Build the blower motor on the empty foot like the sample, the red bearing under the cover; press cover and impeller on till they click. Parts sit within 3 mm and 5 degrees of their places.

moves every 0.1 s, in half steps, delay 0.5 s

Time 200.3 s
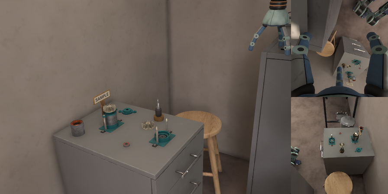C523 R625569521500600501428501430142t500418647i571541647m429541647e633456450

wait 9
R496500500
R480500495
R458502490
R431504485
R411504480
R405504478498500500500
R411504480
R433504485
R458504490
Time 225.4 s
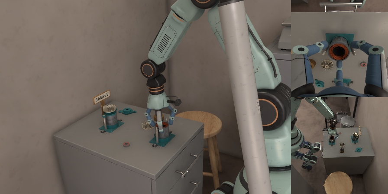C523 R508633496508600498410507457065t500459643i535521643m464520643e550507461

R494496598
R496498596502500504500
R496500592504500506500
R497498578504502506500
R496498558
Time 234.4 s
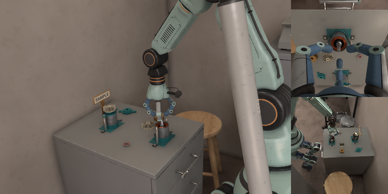C523 R505624497502600498410501457040t500472633i524514632m476514632e555503457

R419544481502500502500
R437552483
R454556488
R472548495502502502500
R488534498
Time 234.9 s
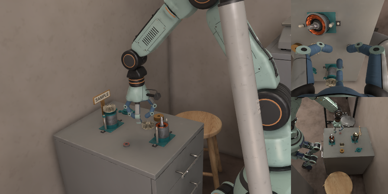C523 R482628491501600500409501458040t500472633i524514632m476514632e541511461

R498518498500500502500
hold
hold
hold
hold
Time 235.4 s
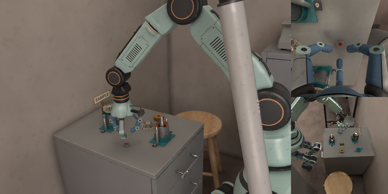C523 R471641488501600501409501459040t500472633i524514632m476514632e530520463

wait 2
R498516500
R498532502
R498542502
R498542500
R498536500
R500524500
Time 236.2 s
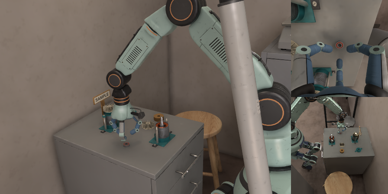C523 R471642488500600500409500459040t500472633i524514632m476514632e529520464

R500510500
hold
hold
hold
hold
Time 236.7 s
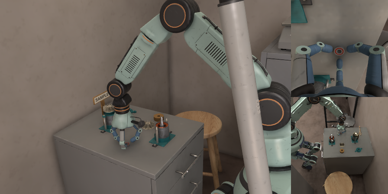C523 R471653488500600500409500459040t500472633i524514632m476514632e524526466

R500502500t500507500i490494500m510494500
hold
Ri494497500m509495500
Rt500499500
Rt500502497i494497496m505497496
Rt500507495i488493492m510494492
Rt500512493i484491488m514492489
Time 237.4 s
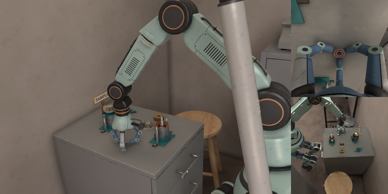C523 R470653488500600500409500459025t500478633i517510633m483510633e524526466

Rt500511494i486491490
Rm513493491
hold
R500498500
R502484500
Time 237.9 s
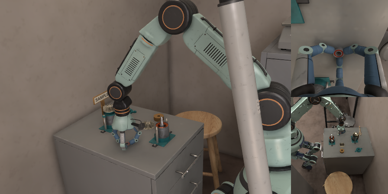C523 R471654488500600500409500459022t500478631i516509632m485508631e524526466

R506466502
R522446505
R538436508
R554434512
R565434515
R569438515500498500500i487490490m513492491
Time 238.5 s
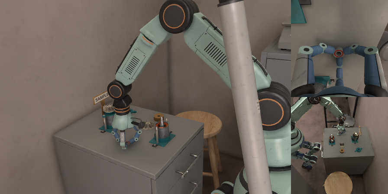C523 R471650489500600500409500459022t500478631i516509632m485509631e526524465

R571440517
R573442517
R575448517498498498500
R569470515
R563492515
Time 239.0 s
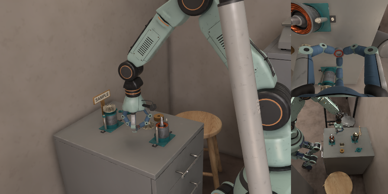C523 R486632492499600501409499458022t500478631i516509632m485509631e542510461

R540512510
R516522505
R502516502i487489489
hold
hold
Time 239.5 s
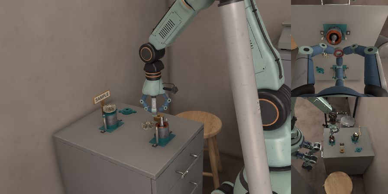C523 R506622496499600500410499457022t500478632i516509632m485509631e557502455

hold
hold
hold
hold
R500506498
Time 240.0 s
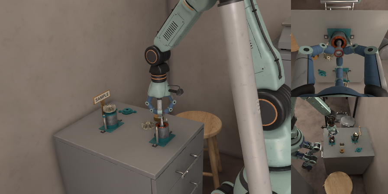C523 R508625497500600500410500457022t500478632i516509632m485509631e556502456

R500514498498500498500
R500518500
R500518500
R500518500
R500518500
R500518500
R500514500
R500508500
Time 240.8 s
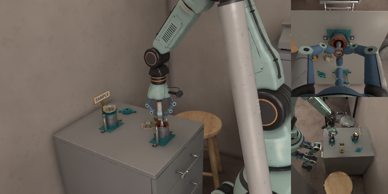C523 R508628496501600499410500457022t500478632i516509632m485509631e554504458

Ri487488489m511491491
hold
R500500500
hold
hold
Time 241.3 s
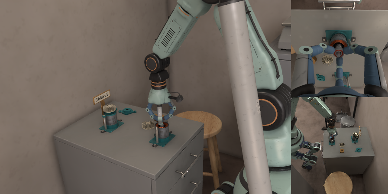C523 R508632496501600499410500457022t500478632i516509632m485509631e552505460

Rt500506497i493494495m506496496
R500498500t500501500i499500500m501500500
R500496500t500498500i502501500m498501500
R500496500t500496500i504502500m496502500
R502490500502500502500
R504482500i503501500m497502500
Rt500501500i502502500m497502500
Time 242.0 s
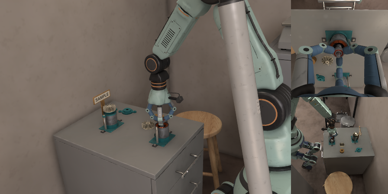C523 R508632496501600499410500457023t500477632i516509632m485508632e552505460

Rm497502500
R500500500m498501501
hold
Rt500506501i496498501m503498501
Rm504498500
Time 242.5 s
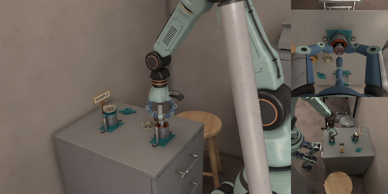C523 R508629496500600500410500457032t500474632i521511632m480511632e554504458

Ri496498500m504498500
Rt500503500i495497500m505498500
Rt500503500m504498500
Rt500504500i497498500m504498500
Rt500504497i493496496m507496496
Rt500500499i499499499m501499499
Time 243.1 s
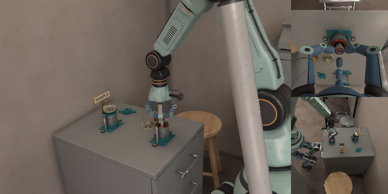C523 R508629496500600500410500457026t500480633i518510633m481511633e554504458

R500502500t500500501i501500501m499500501
R500510500t500500501m498501502
R500518500i501501501
R500520500
R500524500t500499501
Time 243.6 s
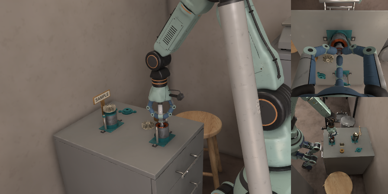C523 R508629496500600500410500457012t500485631i511506631m488507631e554504458

R500532500
R500534500m499501502
R500534500t500498503i502502503
R502532498m498501503
R502532498t500499502i499500501m501499501
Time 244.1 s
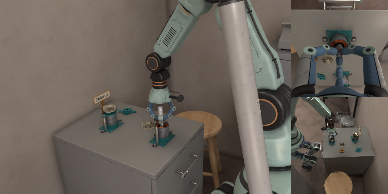C523 R508632497500600500410500457013t500486631i513507631m487507631e553505459

Rt500503500i494497498m506497498
Rt500507497i489494494m511494494
Rt500510496i486492491m514491491
Ri487492493m512493493
Rt500508497m511493493
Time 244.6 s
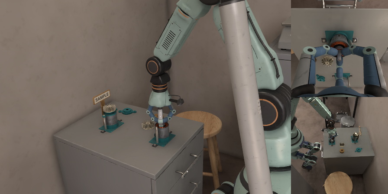C523 R508635497499600501410500457012t500486629i512507630m487508630e551506461

R500524498t500506498i490494495m509495495
R500510498t500502500i496498499m503498499
R500488498t500499500i501500500m499500500
R500452500500500500500t500497500i503502500m497502500
R496426510t500494501i505503500m495503500
R476450539t500485503i513507503m486508503
R455486570500502500500t500486503i513507503m486508503
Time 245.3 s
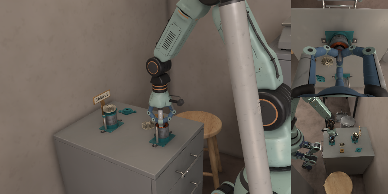C523 R508635497500600500410500457008t500488628i511507628m491506628e551506461

R448512586500504500500t500490502i510506503m489506503
R448518586502504500500t500495502i506503502m494503502
R448520586502504502500
R446520588502504502500
R446520586502504502500
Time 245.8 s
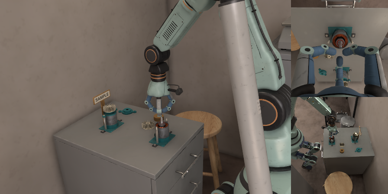C523 R503624505500600500409500458034t500474631i521512630m479513630e552505460

R446522586502504502500
R448522586502504502500
R446522586
R446520586504504502500
R448520586
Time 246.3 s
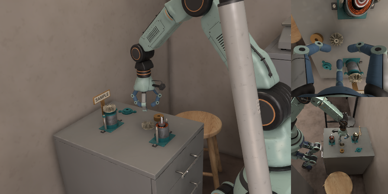C523 R490629526499600500408500461046t500469633i527515632m474515632e540519475

R453518580502504502500
R455518572
R466514555
R479508535502502500500
R489502518
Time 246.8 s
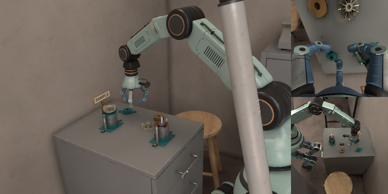C523 R475635552499600501407499464046t500469633i527515632m473515632e529542490

hold
R498500502502500502500
R500500500
hold
hold
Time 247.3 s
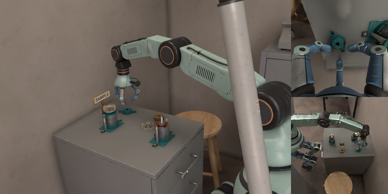C523 R467638565499600501406499466046t500469633i527515632m473515632e524566498

hold
R502518502
R504536502498500498500
R504550502498502498500
R504556502
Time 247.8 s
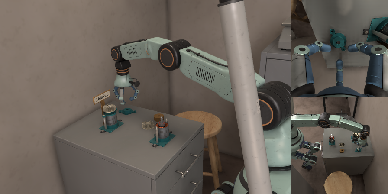C523 R467638565498600502406499466046t500469633i527515632m473515632e524564498

R502544500
R500528500
R500512500
hold
hold
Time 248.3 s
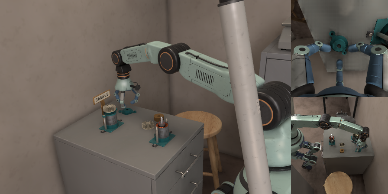C523 R468648565499600501406499467046t500469633i527515632m473515632e524570499

hold
hold
Rt500509500i496498501m504498501
hold
Rt500506500i496498500m504498500
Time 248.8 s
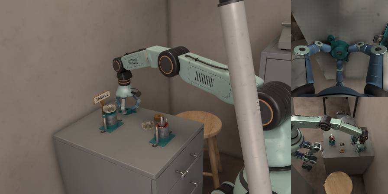C523 R468651565499600502406499467046t500469633i527515632m473515632e524571499

Rt500498500i500500499m504497500
Rt500501498i495497497m504497497
Rt500507496i488493494m510494494
Rt500513493i482490490m516492490
Rt500513493i482490489m517492489
Rm517492490
Rt500511494
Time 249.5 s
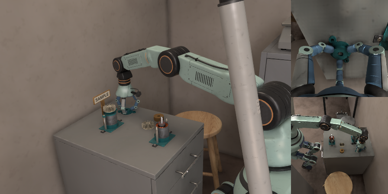C523 R468651565499600502406499467037t500475633i525514633m477513633e524571499

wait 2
R504482492500496500500
R509464482500490500500
R522458463500480500500
R536462441498470500500
R545464428498464500500
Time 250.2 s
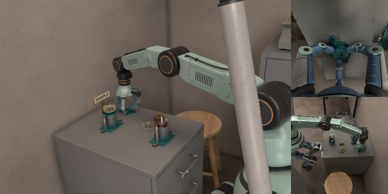C523 R468651565499600502406499467034t500477632i523513632m478512632e524571499

R545466424500464498500
R545468424500462498500
R545468426498462498500
R545470426498462498500
R545470426498462498500i483489490m517493490
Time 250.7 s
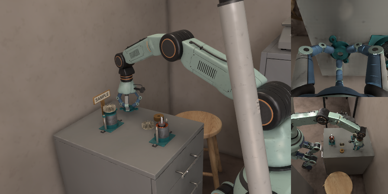C523 R474643555498600501413499450034t500477632i523513632m478512632e529545492

R545468426498462498500
R545468426498462498500
R543468426498464498500
R543468426498462498500
R545468426498462498500
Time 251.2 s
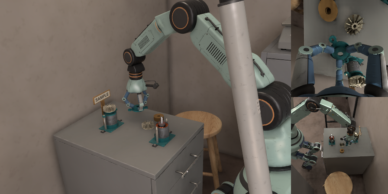C523 R487633533499600501439500421034t500477632i523513632m478512632e538523478

R545470428498464498500
R543476432500464498500
R539484436500466498500
R526500455498478498500
R515514475498488498500
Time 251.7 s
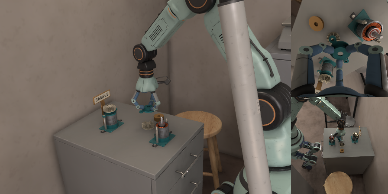C523 R498625514499600501468501405034t500477632i524513632m478512632e549508464

R504514490
hold
R500500500
hold
hold
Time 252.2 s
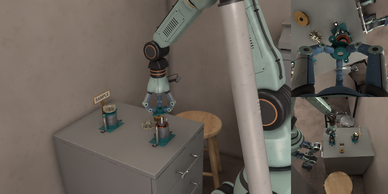C523 R508622498501600501496501400034t500477632i524513632m478512632e557502455

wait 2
R500514500500500498500
R498528500500502496500
R498530500500502496500
R500526500
R502526498
R500526500
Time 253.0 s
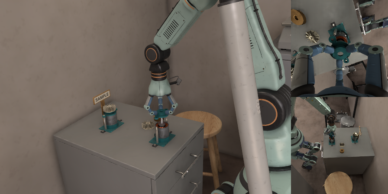C523 R508623497501600501497501400034t500477632i524513632m478512632e556502456

R500524500
R500518500
R500508500
hold
hold
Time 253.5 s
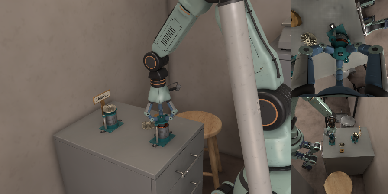C523 R508631497503600501496501400034t500477632i524513632m479512632e552505460

R500506500
R500514500
R500518500
R500524500
R500528500i482491489m516491490
R500532500
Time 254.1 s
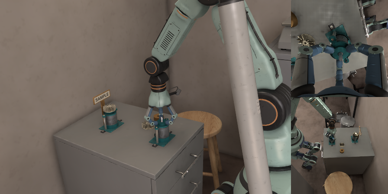C523 R508634497503600501496501400034t500477632i524513632m479512632e550506461

hold
hold
hold
R500516500
R500504500
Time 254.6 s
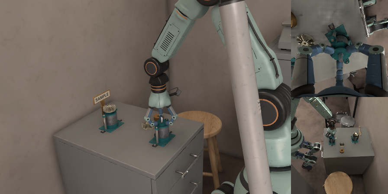C523 R508636497502600501496501400034t500477630i524513630m478513629e550507461

R500498500
R500494500
R500494500
hold
hold
R500498500t500506497i490495495m509495495
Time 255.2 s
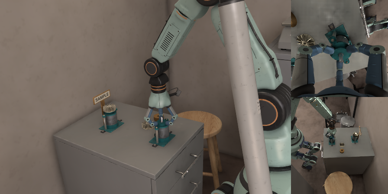C523 R508635497503600501496501400034t500477631i524513631m479513630e550506461

Rt500500499i499500500m501500500
R500500500t500498500i502501500m498501500
R500500500t500496500i503502501m497502500
R500486500m497502500
R500470500
R500464500t500497500i499500499
R500470500t500497501i499500500
R500484500m499500501
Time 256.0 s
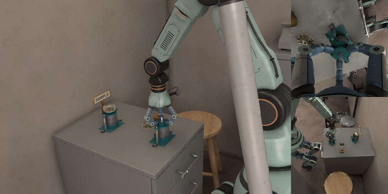C523 R508635497503600501496501400039t500475632i526514632m477513631e550506461

hold
Rt500499500
hold
Ri500501500m500501500
Rt500494506i505504506m494503506
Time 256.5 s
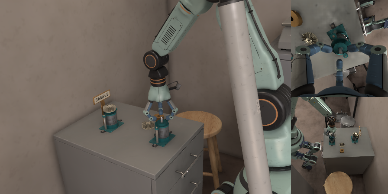C523 R508628497503600501496501400043t500471632i526515632m475515632e554504458

Rt500478514i519511514m481511514
Rt500464514i530517514m470517514
Rt500462508i534519508m467520508
Rt500471500i527515500m473516500
Rt500484498i515509498m485509498
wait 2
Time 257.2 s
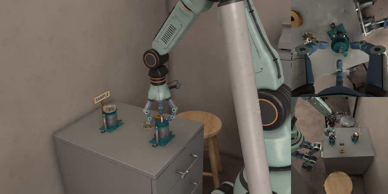C523 R508628497503600501496501400087t500448646i544526646m456525646e554504458

hold
R498482504t500506500i495497500m505497500
R493468514500496500500t500513500i490494500m510494500
R478480543500486502500t500512500i490494500m510494500
R461502572498476502500t500509500i491495500m509494500
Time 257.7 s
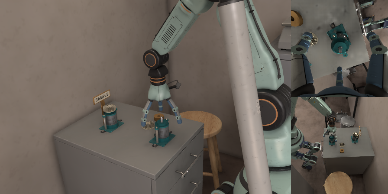C523 R508628497503600501496501400142t500418647i571541647m430541647e554504458

R452520588498472502500t500506500i491495500m509494500
R454530588500470504500t500505500i491494500m510494500
R459544576500474504500t500505500i491495500m510495500
R468554561500480502500t500506500i491495500m510495500
R480552537500488502500t500507500i490495500m510495500
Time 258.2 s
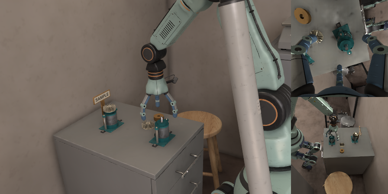C523 R503624506502600501506501400120t500432647i559534647m441534647e552506461

R491538514t500508500i490494500m509495500
R498520504t500509500i496498500m504497500
Rt500509500i496497500m503498500
Rt500508500
R500500498t500500499i495497499m505497499
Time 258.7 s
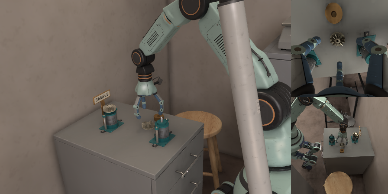C523 R494636525501600499527499404092t500441647i545526647m456526647e540519475

Rt500508499i486492497m514492497
R500500500500498500500t500504499i495498499m504497499
Rt500502501i504502501m496503501
hold
Rm495503501
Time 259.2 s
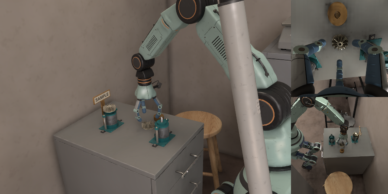C523 R494638525500600500527500404073t500453647i538522647m462522647e539520476

R500502500
R500514498i501501500
R502528498500498500500
R502538498
R502540498
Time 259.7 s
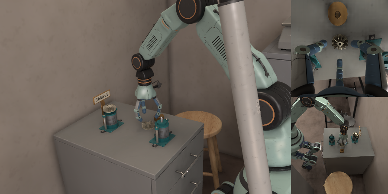C523 R494638525500600500527500404071t500456647i537521647m463522647e539520476

R500534500
R500522500
R500510500
hold
hold
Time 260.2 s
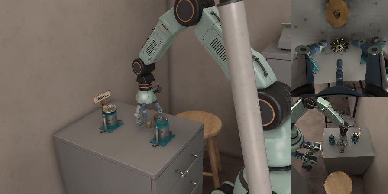C523 R494646525500600500528500404072t500456647i538522647m463522647e537523479

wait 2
Rt500513500i489494500m510494500
hold
Rt500513500i489494500m511494500
Rt500504500i498499500m502499500
Rt500516494i481489492m518489492
Rt500529486i465479480m534480480
